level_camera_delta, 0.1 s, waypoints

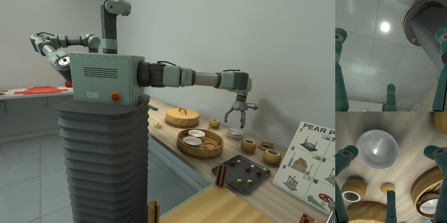R 473 369 990, 0 100 0, -80 -1 -59, 114, tips 0 -65 147, 56 33 147, -56 33 147. L -501 141 1158, 0 100 -1, 99 0 -15, 142, tips 0 82 147, 71 -41 147, -71 -41 147. Base. Camera 490, 2 30 95, 100 -5 0

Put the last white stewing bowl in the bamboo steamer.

R499499497501500500501t500500500i500500500m500500500 L499499497501500500500 B516495500
